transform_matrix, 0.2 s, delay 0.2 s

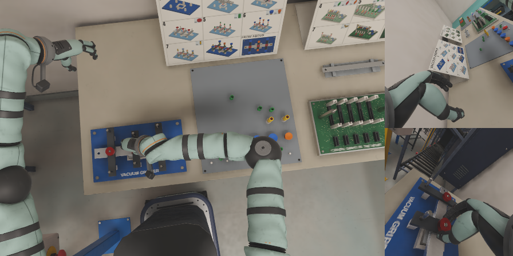R 436 57 59, 0 0 -100, 45 89 0, 25, tips 12 19 105, 20 57 106, 6 57 106. L 662 123 296, 0 0 -100, -49 87 0, 50, tips 13 -8 105, 20 -71 106, 5 -71 106. Base. Camera 308 -125 1042, 17 -2 -99, -15 -99 0
right matrix: -0.891 0.454 -0.002 0.436 0.454 0.891 0.002 0.057 0.002 0.001 -1.000 0.059; gripper: 0.025; thumb: 0.012 0.019 0.105; index: 0.020 0.057 0.106; middle: 0.006 0.057 0.106
left matrix: -0.872 -0.489 0.003 0.662 -0.489 0.872 0.000 0.123 -0.003 -0.001 -1.000 0.296; gripper: 0.050; thumb: 0.013 -0.008 0.105; index: 0.020 -0.071 0.106; middle: 0.005 -0.071 0.106
base: 0.000 0.000 0.000

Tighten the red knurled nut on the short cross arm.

right matrix: -0.671 0.742 0.000 0.435 0.742 0.671 -0.004 0.057 -0.003 -0.003 -1.000 0.058; gripper: 0.006; thumb: 0.015 0.047 0.096; index: 0.018 0.043 0.102; middle: 0.004 0.045 0.100
left matrix: -0.872 -0.489 0.003 0.662 -0.489 0.872 0.001 0.123 -0.003 -0.001 -1.000 0.296; index: 0.020 -0.071 0.105
